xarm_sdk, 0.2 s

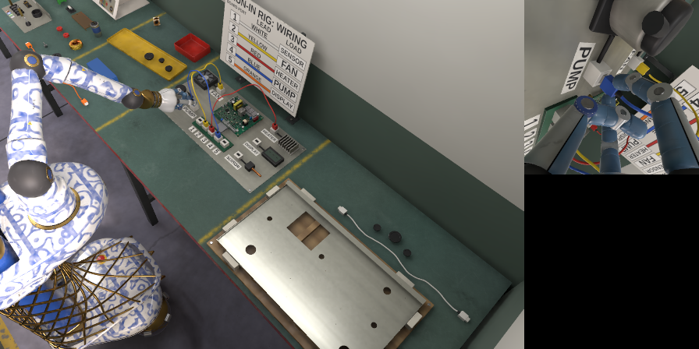R 666 111 868, 81 -9 -58, 58 -1 81, 23, tips 0 29 103, 14 3 146, -16 4 148. Base. Camera 86 -948 2118, 37 41 -83, 74 -67 0
arm.set_servo_cartesian([666.2, 111.3, 868.4, 125.4, 2.6, 85.5])
arm.set_gripper_position(138)
arm.move_thumb(0.0, 28.6, 102.7)
arm.move_index(13.6, 2.7, 146.3)
arm.move_middle(-15.6, 4.4, 147.7)
base.move(0.0, 0.0, 0.0)

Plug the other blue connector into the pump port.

arm.set_servo_cartesian([669.5, 111.4, 864.2, 131.6, 4.1, 85.4])
arm.set_gripper_position(49)
arm.move_thumb(0.0, 28.4, 101.9)
arm.move_index(-4.2, -1.2, 137.8)
arm.move_middle(1.4, -0.3, 139.8)
base.move(-0.2, -0.2, 0.0)
